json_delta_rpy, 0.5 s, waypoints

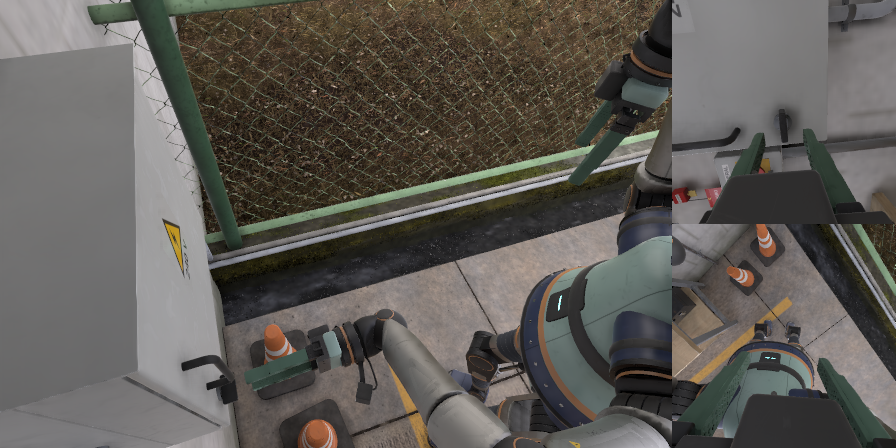R 282 -37 1434, 0 0 -100, 0 -100 0, 80. L 592 421 1191, 68 74 -5, -3 -4 -100, 44. Camera 442 487 1808, 23 -52 -82, -89 -46 4

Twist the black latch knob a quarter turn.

{"right": {"position": {"x": -0.2, "y": 0.1, "z": 0.1}}, "left": {"position": {"x": 26.8, "y": 26.9, "z": -0.9}, "rotation": {"roll": 0.4, "pitch": 0.1, "yaw": 0.1}, "grip": 0.00}}
